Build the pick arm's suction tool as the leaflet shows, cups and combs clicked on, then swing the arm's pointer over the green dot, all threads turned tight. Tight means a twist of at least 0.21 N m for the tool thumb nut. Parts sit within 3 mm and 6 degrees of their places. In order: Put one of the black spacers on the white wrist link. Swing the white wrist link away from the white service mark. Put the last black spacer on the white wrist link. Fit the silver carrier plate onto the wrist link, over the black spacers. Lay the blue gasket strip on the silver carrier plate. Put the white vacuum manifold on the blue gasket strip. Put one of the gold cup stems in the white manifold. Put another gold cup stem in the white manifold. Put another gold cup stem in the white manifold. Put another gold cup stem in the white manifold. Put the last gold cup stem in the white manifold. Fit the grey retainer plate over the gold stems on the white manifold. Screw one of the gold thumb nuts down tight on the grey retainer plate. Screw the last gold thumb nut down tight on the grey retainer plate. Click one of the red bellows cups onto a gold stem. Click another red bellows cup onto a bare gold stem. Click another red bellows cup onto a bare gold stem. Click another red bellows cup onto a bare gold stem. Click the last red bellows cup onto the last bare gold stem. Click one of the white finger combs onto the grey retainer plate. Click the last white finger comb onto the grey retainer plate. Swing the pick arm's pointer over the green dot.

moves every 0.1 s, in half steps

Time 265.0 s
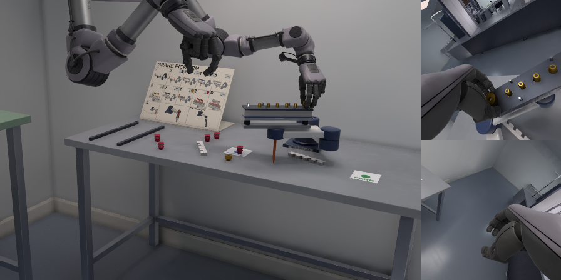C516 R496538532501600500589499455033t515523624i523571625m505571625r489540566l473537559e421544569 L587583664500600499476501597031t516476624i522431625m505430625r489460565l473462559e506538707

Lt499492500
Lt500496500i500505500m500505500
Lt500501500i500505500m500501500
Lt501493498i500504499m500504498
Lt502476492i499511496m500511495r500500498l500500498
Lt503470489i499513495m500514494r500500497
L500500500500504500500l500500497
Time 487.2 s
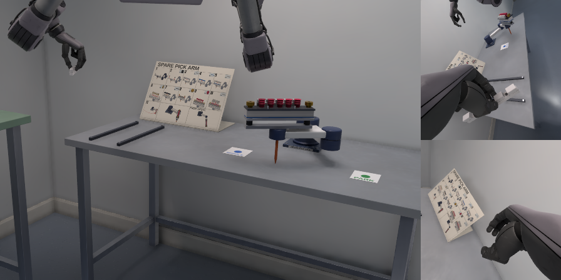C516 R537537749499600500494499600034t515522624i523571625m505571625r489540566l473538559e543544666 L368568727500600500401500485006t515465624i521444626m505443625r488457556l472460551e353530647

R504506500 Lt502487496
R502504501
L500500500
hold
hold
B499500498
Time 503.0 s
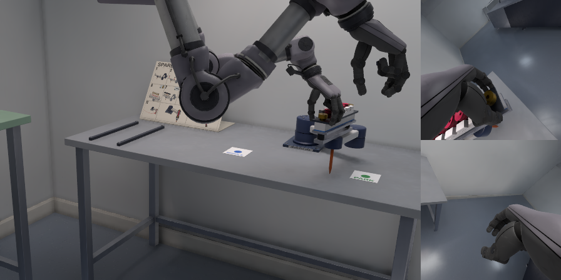C516 R583538484500600500600500507034t515522624i523571625m505571625r489540566l473538559e500544478 L592586617499600500420499560052t514489624i523421625m505421625r488457556l472460550e497546615

L586500476499472497500
L588500480501472498500
L588500484501474498500
L589500490501474498500t505471494
L589500494501472498500
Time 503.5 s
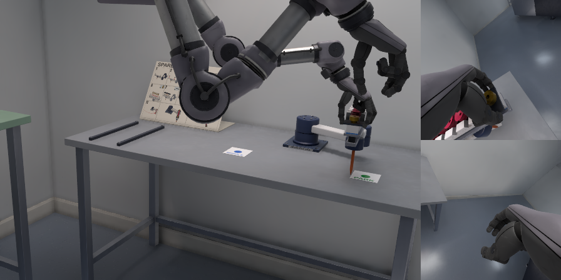C516 R583538484500600500600500507034t515522624i523571625m505571625r489540566l473538559e500544478 L615586612499600499408500539052t515488624i523421625m505421625r488457556l472460550e516535609

L587500498501472498500
L574500499501478498500
L556500500501484498500
L534500497499488497500
L516500500
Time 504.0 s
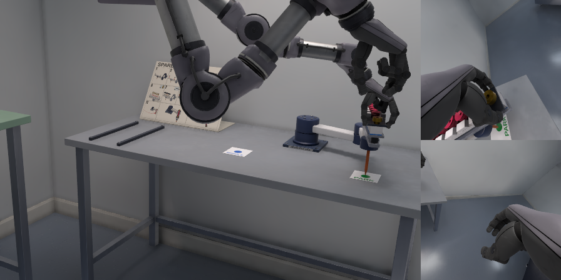C516 R584538484500600500600500507034t515522624i523571625m505571625r489540566l473538559e500544478 L633586612500600499402500521052t516488624i523420625m505420625r488457556l472460550e532519608

L505500503
L503500502500498500500
Lt502472495
L502500504
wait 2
L501500503t501486499i500507500m500506499
Lt500499500i500500501m500501500
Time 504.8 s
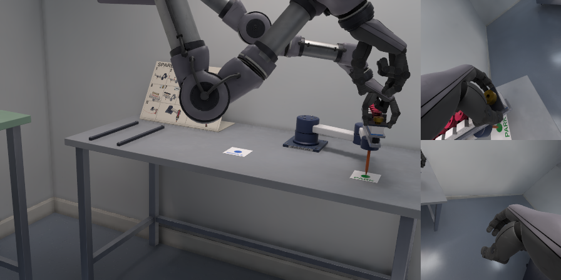C516 R583538484500600500600500507034t515522624i523571625m505571625r489540566l473538559e500544478 L634586612500600499402500520053t515488624i523420625m505420625r488457556l472460550e533518608

L501492503t500501500i500499500m500499500
L499480502
L500458500i500499500m500499500
L499442497t500502500i500498500m500498500r500501502l500501501
L500426500t500504500i501495500m500495500r500501505l500501504
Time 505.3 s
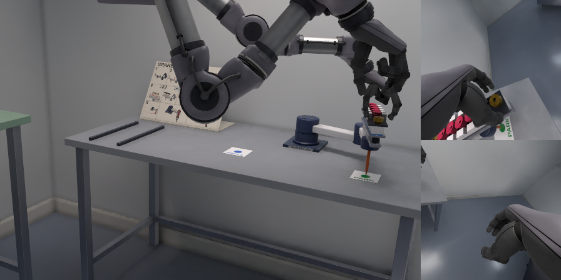C516 R583538484500600500600500507034t515522624i523571625m505571625r489540566l473538559e500544478 L634579613500600499402501520056t516489624i524419626m505419625r488457556l472460550e531520607

L500420500t500507500i501492500m500492500r500501505l500501504
L500420500i501493500m500493500r500501506l500501505
L501424498r500501505l500501505
L500444500r500501504l500501504
L500460500
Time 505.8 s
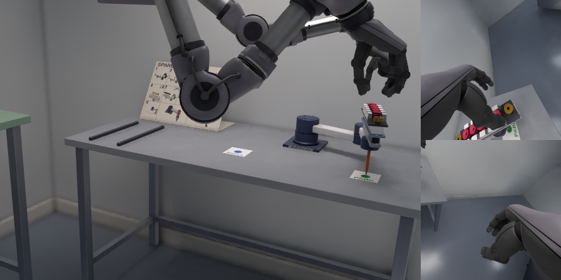C516 R584538484500600500600500507034t515522624i523571625m505571625r489540566l473538559e500544478 L634557612501600499402501520071t515496624i524410626m505410625r489460565l473462558e532520606

L500482500l500500501
Lr500500501l500500501
hold
hold
hold
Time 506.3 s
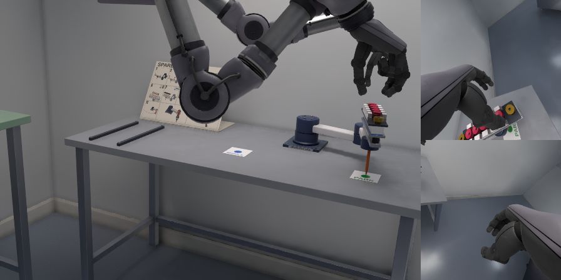C516 R584538484500600500600500507034t515522624i523571625m505571625r489540566l473538559e500544478 L634555612500600499402500520071t515497624i524410626m505410625r489460566l473462560e532519606

hold
hold
hold
hold
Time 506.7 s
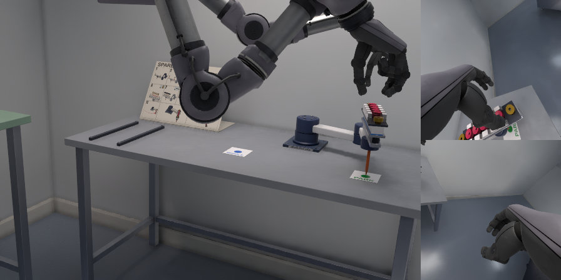C516 R584538484500600500600500507034t515522624i523571625m505571625r489540566l473538559e500544478 L634555612500600499402500520071t515497624i524410626m505410625r489460566l473462560e532519606

hold
hold
hold
hold
hold
hold
hold
hold
L500498500
done
